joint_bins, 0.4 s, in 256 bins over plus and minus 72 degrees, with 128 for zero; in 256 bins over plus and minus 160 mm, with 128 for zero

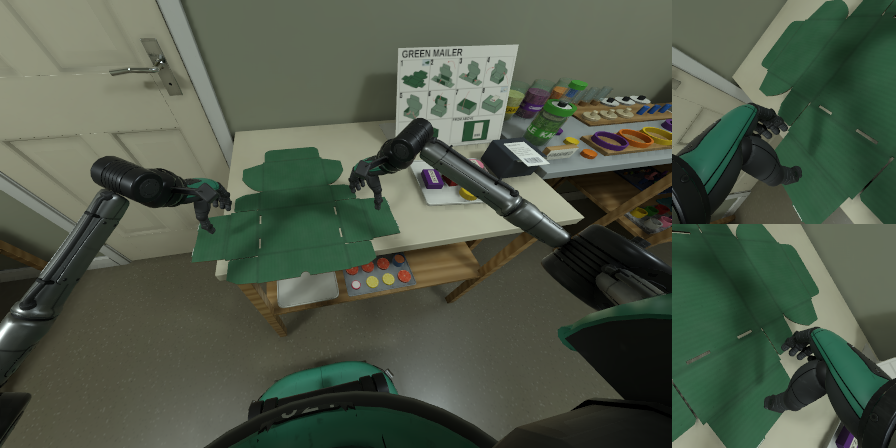R joints 48 46 -44 103 49 -74 15, 539 -187 44, -10 -10 -99, 90 41 -13, 76, tips 15 1 125, 22 93 126, 4 92 126, -12 92 122, -27 92 108. L joints 32 38 -25 110 37 -79 15, 528 188 47, -4 4 -100, -95 32 5, 61, tips 15 -9 125, 21 -83 126, 4 -87 125, -12 -86 122, -28 -87 110. Torso joints 233. Base. Head -11 45. Camera 138 -16 476, 59 -14 -79, -19 -98 3

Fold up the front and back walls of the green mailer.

136 123 127 115 150 128 86 235 128 124 128 128 133 128 128 132 128 128 133 128 128 131 126 94 132 144 157 117 153 148 124 128 122 128 128 133 128 128 134 128 128 134 128 128 133 128 128 128 128 128 128 128
